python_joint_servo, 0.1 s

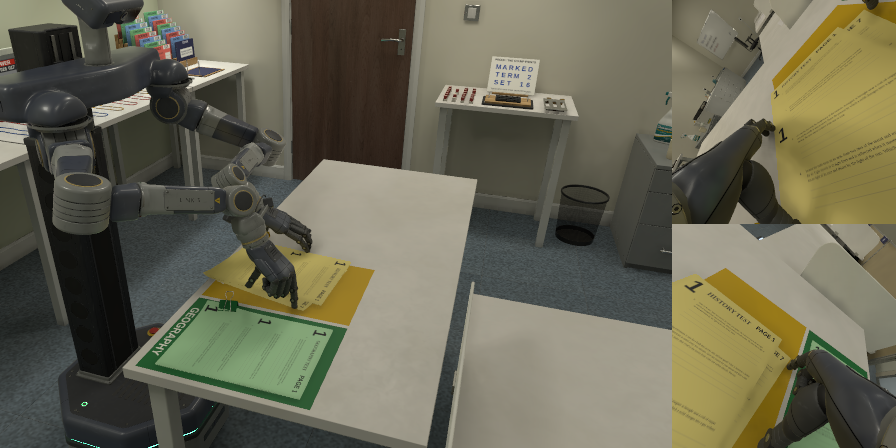R joints 41 88 -103 88 66 -63 60, 549 -181 790, -21 2 -98, 97 -8 -21, 72, tips 15 -12 123, 15 105 124, 6 44 74, -9 40 66, -21 39 60. L joints 20 62 -96 101 23 -99 83, 463 63 758, -1 20 -98, -99 -14 -2, 96, tips 15 36 106, 21 -130 107, 4 -130 108, -12 -131 104, -31 -125 83. Torso joints 469. Base. Camera 967 -1122 1490, -25 86 -45, 96 29 3
right.servo_j([0.710, 1.531, -1.789, 1.532, 1.156, -1.102, 1.047])
right.gripper.move(0.072)
right.move_thumb(0.015, -0.012, 0.123)
right.move_index(0.015, 0.105, 0.124)
right.move_middle(0.006, 0.044, 0.074)
right.move_ring(-0.009, 0.040, 0.066)
right.move_little(-0.021, 0.039, 0.060)
left.servo_j([0.354, 1.091, -1.670, 1.761, 0.405, -1.729, 1.447])
left.gripper.move(0.096)
left.move_thumb(0.015, 0.036, 0.106)
left.move_index(0.021, -0.130, 0.107)
left.move_middle(0.004, -0.130, 0.108)
left.move_ring(-0.012, -0.131, 0.104)
left.move_little(-0.031, -0.125, 0.083)
torso.move(0.469)
base.move(0.000, 0.000, 0.000)

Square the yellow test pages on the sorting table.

right.servo_j([0.709, 1.514, -1.800, 1.525, 1.141, -1.090, 1.044])
right.gripper.move(0.071)
right.move_ring(-0.010, 0.040, 0.065)
left.servo_j([0.358, 1.082, -1.677, 1.756, 0.398, -1.718, 1.449])
left.move_thumb(0.015, 0.036, 0.107)
left.move_middle(0.004, -0.130, 0.109)
left.move_little(-0.031, -0.125, 0.084)
